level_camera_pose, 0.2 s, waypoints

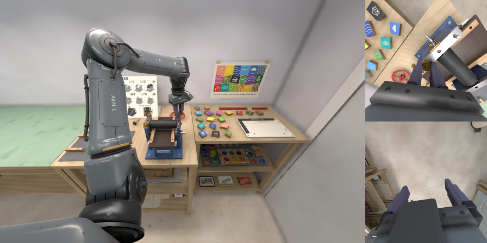R 298 342 -384, 0 100 0, 12 0 -99, 94. L -23 398 621, 1 100 0, -84 1 -54, 22. Base. Head 83 36. Camera 602, 0 59 80, 100 0 0
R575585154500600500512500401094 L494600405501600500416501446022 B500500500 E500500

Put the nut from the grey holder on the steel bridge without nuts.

L494599405501600500416501446037
